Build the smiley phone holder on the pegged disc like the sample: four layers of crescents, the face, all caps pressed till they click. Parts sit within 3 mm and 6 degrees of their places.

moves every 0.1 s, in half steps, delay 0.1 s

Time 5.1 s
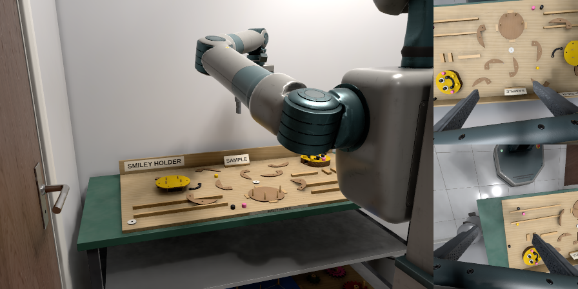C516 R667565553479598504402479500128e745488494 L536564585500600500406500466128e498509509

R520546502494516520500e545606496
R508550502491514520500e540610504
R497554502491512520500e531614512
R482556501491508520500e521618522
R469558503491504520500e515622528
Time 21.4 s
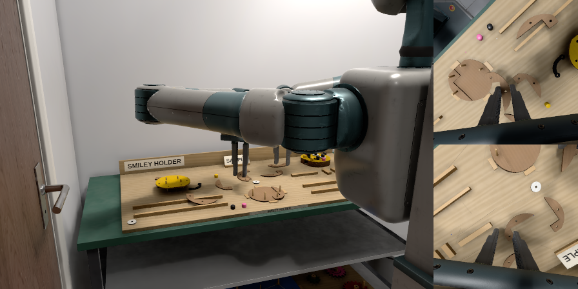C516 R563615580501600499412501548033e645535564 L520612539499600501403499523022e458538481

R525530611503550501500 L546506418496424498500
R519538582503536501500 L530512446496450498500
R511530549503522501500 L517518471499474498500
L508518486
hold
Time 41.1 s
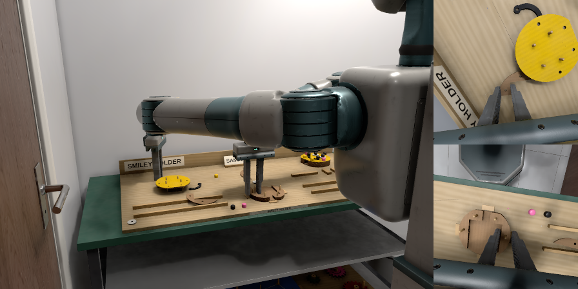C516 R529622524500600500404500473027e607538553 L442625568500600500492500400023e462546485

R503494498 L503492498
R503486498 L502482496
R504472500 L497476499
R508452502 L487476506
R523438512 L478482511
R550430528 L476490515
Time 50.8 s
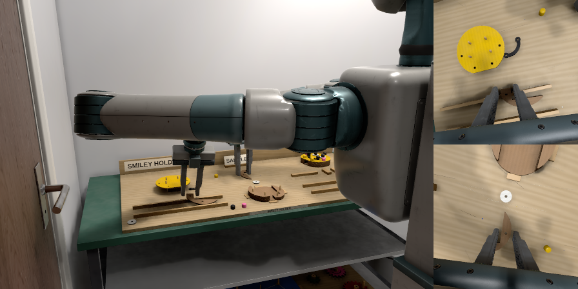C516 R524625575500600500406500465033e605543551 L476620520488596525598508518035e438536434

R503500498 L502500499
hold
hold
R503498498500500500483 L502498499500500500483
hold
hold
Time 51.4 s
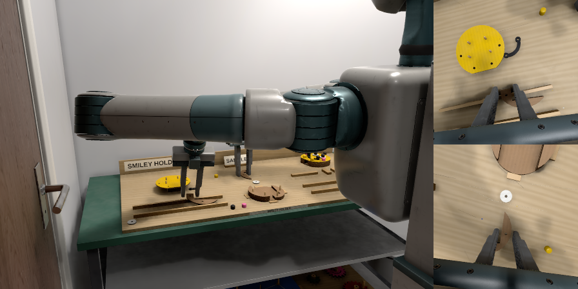C516 R524625575500600500406500465021e605544551 L476621520488596525598508518035e438536434

hold
R502498499501500502494
L502496499501500502493
L502496499501500502504
hold
L504498500
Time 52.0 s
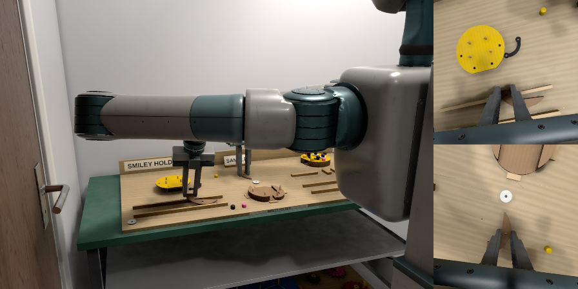C516 R524625575500600500406500465021e606544552 L476621520487596525598508518023e438536434

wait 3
L502498499
hold
hold
R504474495500496500500
R506452491500488500500
R517430478500460500500e517456513
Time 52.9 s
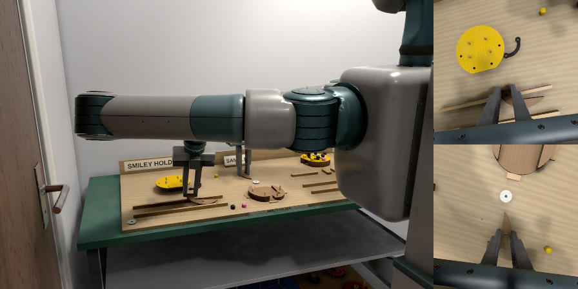C516 R524625575500600500407500464021e606544552 L476621520487596525598508518023e438536434

R525426461500428500500 Le501500502
R538444447500398500500
R543468436499380498500
R547488431499370498500
R546498430499366498500e545498517
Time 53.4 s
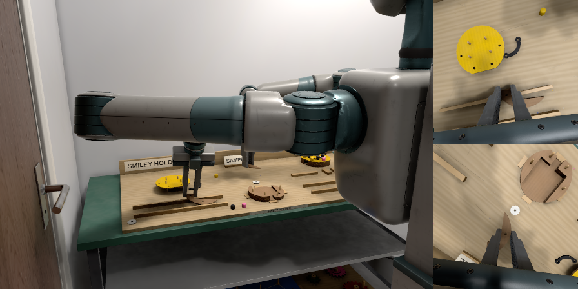C516 R529613568500600501436500424021e614535556 L476621520487596526598508518023e438536434

R546498430499366498500e542494514
R546498430500366500500e539496514
R546498430499366498500e535502511
R547498431499366498500e530502510
R546500430499366498500e529500508
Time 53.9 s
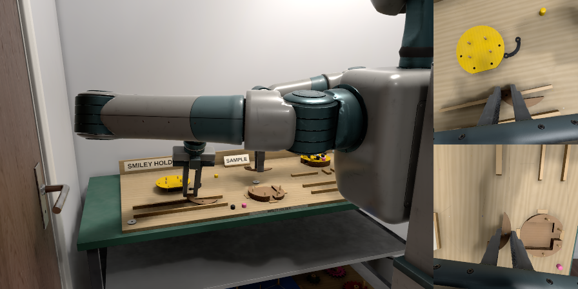C516 R538613553500600501525501403021e623534559 L476621520487596526598508518023e438536435

R546500430497364499500e529502508
R546498430497364499500e526504508
R547496431499366498500e525500506 Le498506504
R545498432500372500500e516500504
R541502437500382500500e514504503
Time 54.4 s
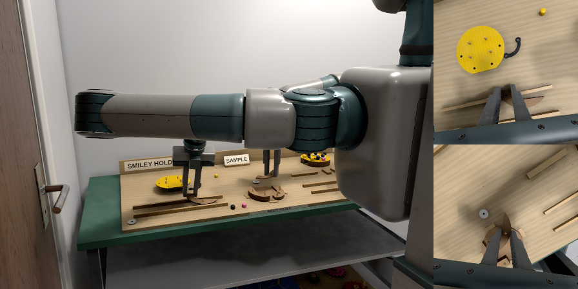C516 R547613540500600500594500465021e629534561 L476620520487596525598508518023e438535435

R532510452499410498500e508506502
R522522470497440499500
R512522486
R506512494
R502504496500496500500
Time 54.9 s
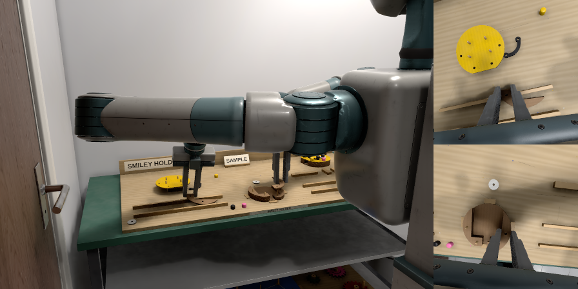C516 R553616531500600500597500525021e631536562 L476621520487596525598508519023e438537434

hold
hold
hold
hold
R503500501
R503504501501502502500
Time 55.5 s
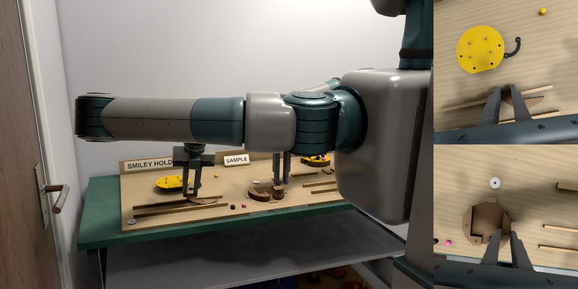C516 R553616530501600500596500526021e631536562 L476621520487596525598508518023e438537434

R502508499
R503512498
R503512498
R503512498
R502512499
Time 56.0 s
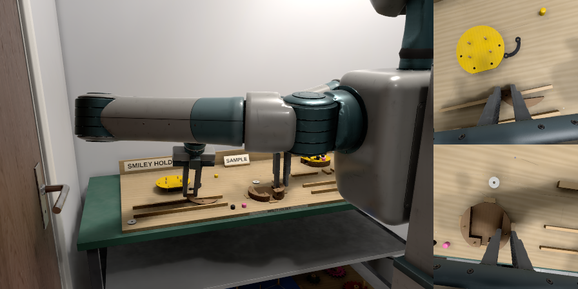C516 R553619530500600500597500526021e631537562 L476621520487596525598508518023e438537434

R502512499
R502512499
R502512499
R502510499
hold
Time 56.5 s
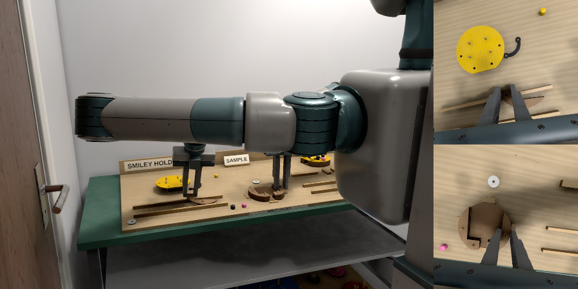C516 R553621530500600500597500526021e631539562 L476621520487596525598508518023e438537434

R503502498
hold
hold
R502498499500500500510
R502498499500500500506
hold
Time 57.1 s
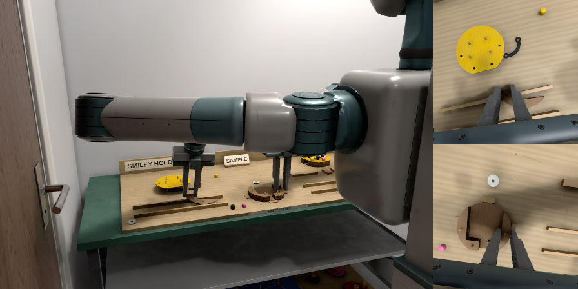C516 R553622530500600500597500526031e631540562 L476621520487596525598508518023e438537434

hold
R502490499 L503486498
R502478499 L503464498500498500500e501480502
R507454503 L518450499500488496500
R516430507 L544448499499472491500
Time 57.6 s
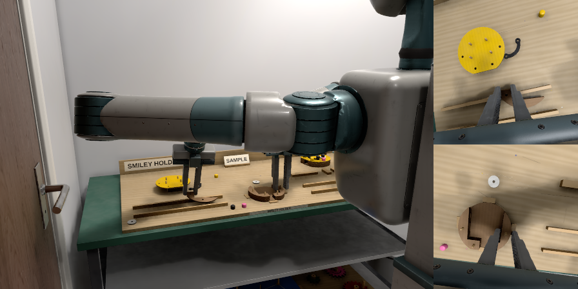C516 R553620530500600500597500526027e631539562 L476618520487596526598508519023e438536434

R535422523 L579462499498450485500e514498562
R561430542 L614478499495428480500e520524591
R585452563 L639490497494412475500e528532612
R604472575 L651498497493402474500
R615488582 L654498495492398475500
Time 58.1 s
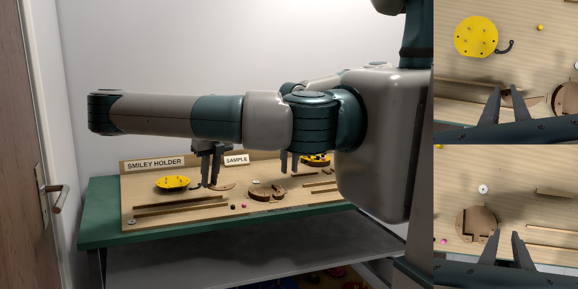C516 R563607538500600500597500526027e641531563 L495612520490598519581497558023e441536446

R622494585 L654500495491396477500
R624496588e632500494 L657498496489394478500
R625498590e635498488 L658500495489392481500
R626498592 L659498496488392484500
R613498581 L642508495488402488500
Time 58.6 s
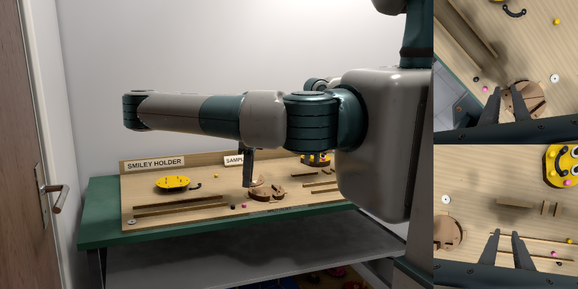C516 R587607556500600500597500526027e669530564 L527612520496600507520494598023e453540473

R594500567 L617518496489418493500
R561500542 L580522496491444494500
R532498522 L543516497
L517508497
hold
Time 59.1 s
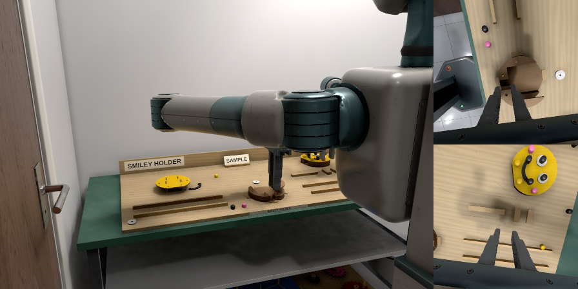C516 R603607568500600500597500526027e687531560 L546615520500600499474501597023e467545490

L501500497500498500500
hold
hold
hold
hold
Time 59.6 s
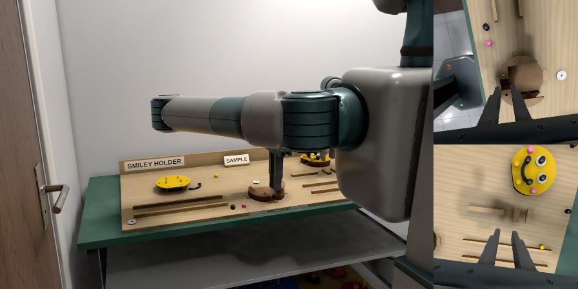C516 R603607568500600500597500526027e687531560 L547616520500600499473501596023e467546491

hold
R496498498 L498498497
hold
R496498498 L498500497
L498500497
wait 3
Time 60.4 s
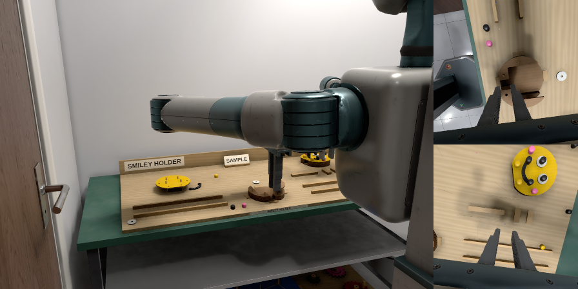C516 R602607568500600500597500526027e686531560 L546616519500600499473501596023e467546490

hold
L499502498
L499506498
L501510497
L501510497
L501510497
L499510498
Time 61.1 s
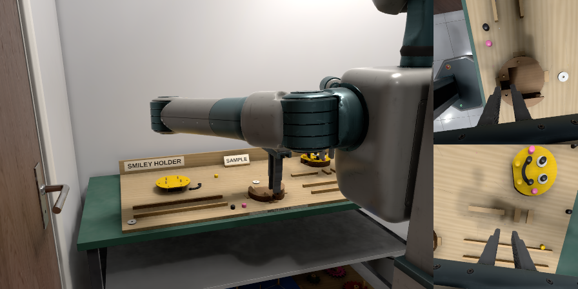C516 R602607568500600500597500526027e686531560 L546618519500600499473501596023e467547490

L499512498
L499512498
L501512497
L501510497
hold
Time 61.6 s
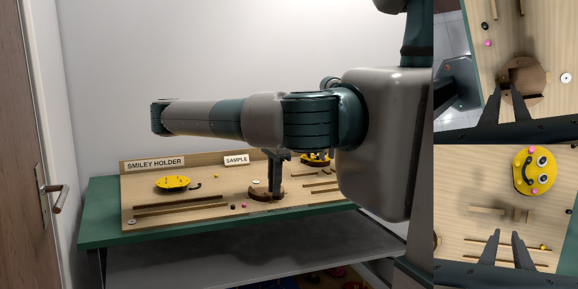C516 R602607568500600500597500526027e686531560 L546620519500600499473501596023e467549490

hold
hold
L502498499500502500510
L502498499500502500506
hold
L499498498
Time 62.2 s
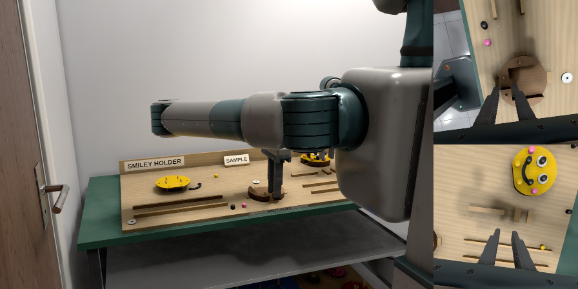C516 R602607568500600500597500526027e686531560 L546621519500600499473501596029e467549490

hold
L499484498
L499462498
L483444503e485460491
L459438509500500500540e470456474
L419448521500500500540e450458449
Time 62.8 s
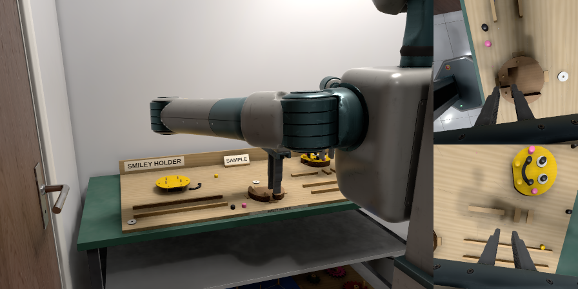C516 R602607568500600500597500526027e686531560 L545617520500600499474501596029e466546490

Re496496500 L384468533500498500540
L357486542502498499540
L344494544502500499540
L338498545500500500519
R501498497 L338498545501500502500
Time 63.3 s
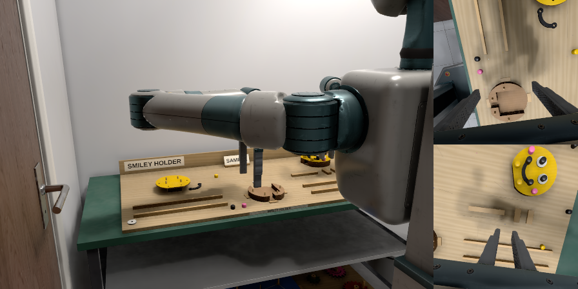C516 R602607568500600500597500526027e686530560 L523610526501600499473501596127e455541476

L336500546
L336500546e472496447
L336500546e479494459
L337498548e488490477
L345502545
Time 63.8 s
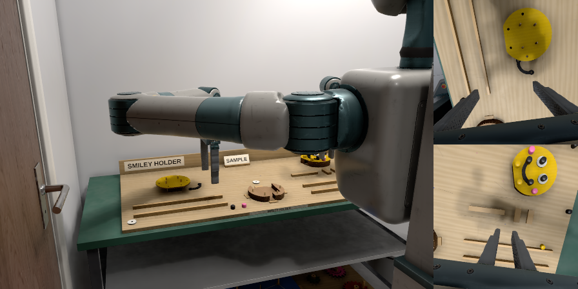C516 R602606568500600500597500526027e686530560 L489610536501600499473501596128e447540462

L356504544
L385510535
L421518525
L459518513
L483512506
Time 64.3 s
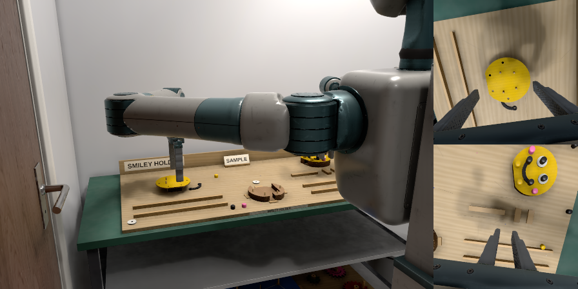C516 R602607568500600500597500526027e686530560 L461612544501600499473501596128e446541460

hold
hold
hold
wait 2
L504498500
hold
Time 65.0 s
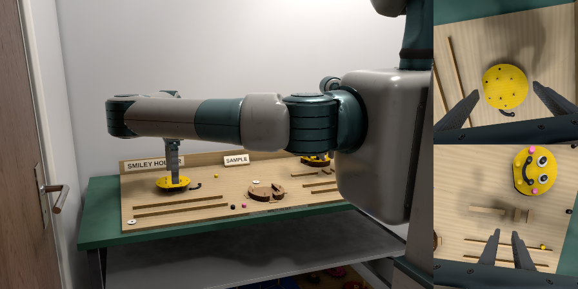C516 R602607568500600500597500526027e686530560 L459614545500600500473500596128e446541460

L506498499
L504496500
hold
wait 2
L501502497
L498508497
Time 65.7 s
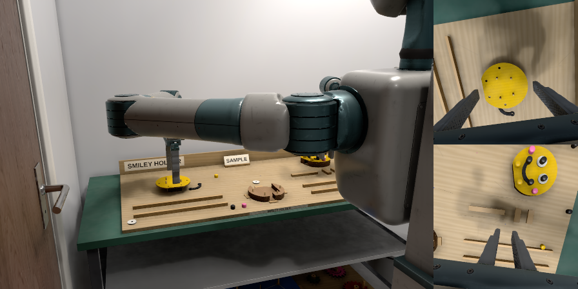C516 R602607568500600500597500526027e686530560 L460614545500600500473500596128e446541461

L498518497
L498524497
L501522497
L502518499
hold
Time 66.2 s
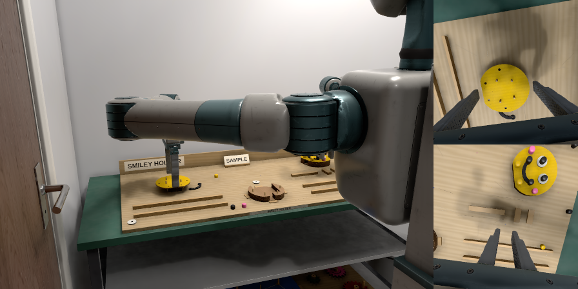C516 R602607568500600500597500526027e686530560 L459617545500600500473500596128e446543460

hold
hold
L501498497500500500482
hold
hold
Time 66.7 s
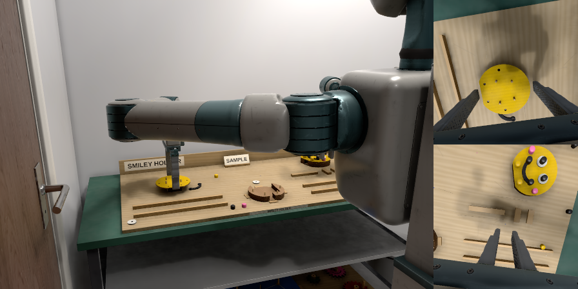C516 R602607568500600500597500526027e686530560 L459619545500600500473500596126e446544461

hold
hold
L502498499501500502495
hold
hold
hold
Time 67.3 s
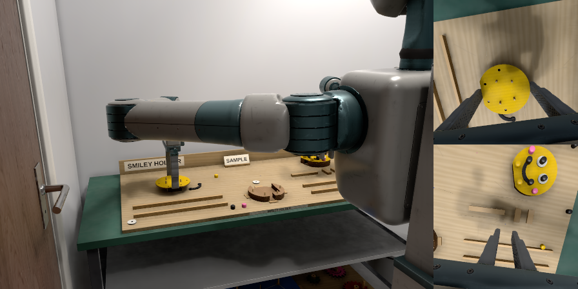C516 R602607568500600500597500526027e686530560 L459619545500600500473500596112e446544460

L503476498
L508458498
L530450496
L559460490
L600476484
L633488480e512492528
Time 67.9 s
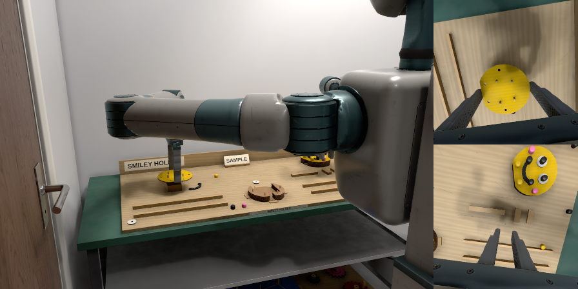C516 R602607568500600500597500526027e686530560 L463613544499600500473500596112e446541460

L655494478
L665496475
L669496474
L671498473
L671498473
